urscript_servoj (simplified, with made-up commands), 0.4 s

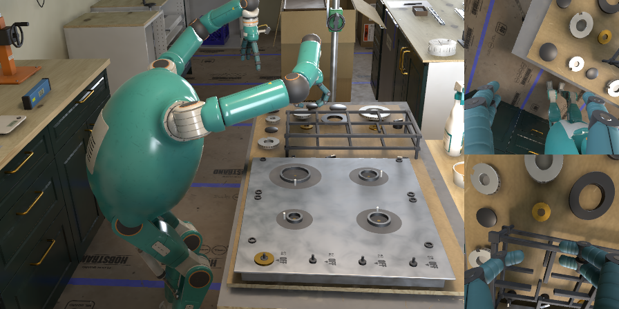R joints 123 39 -70 72 98 -101 70, 571 -36 119, 0 -1 -100, 99 -17 0, 48, tips 0 -33 130, 12 32 131, -12 32 132. L joints 121 78 -54 104 -66 115 -29, 446 241 231, 0 1 -100, 0 -100 -1, 126, tips 0 75 145, 12 -74 147, -12 -74 147. Torso joints 385. Base. Camera -236 -1701 868, 25 85 -45, 95 -31 -5
right: servoj([2.1463, 0.6887, -1.2265, 1.2494, 1.7073, -1.7570, 1.2243])
right: rq_move(157)
right: set_thumb([0.000, -0.033, 0.130])
right: set_index([0.012, 0.032, 0.131])
right: set_middle([-0.012, 0.032, 0.132])
left: servoj([2.1070, 1.3621, -0.9469, 1.8121, -1.1522, 2.0108, -0.4981])
left: rq_move(0)
left: set_thumb([0.000, 0.075, 0.145])
left: set_index([0.012, -0.074, 0.147])
left: set_middle([-0.012, -0.074, 0.147])
set_torso([0.385])
set_base([0.000, 0.000, 0.0000])

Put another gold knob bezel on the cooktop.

right: servoj([2.1460, 0.6922, -1.2257, 1.2556, 1.7073, -1.7558, 1.2273])
right: set_middle([-0.012, 0.033, 0.132])
left: servoj([2.1082, 1.3613, -0.9467, 1.8133, -1.1508, 2.0119, -0.4956])
set_base([0.014, -0.003, 0.1073])
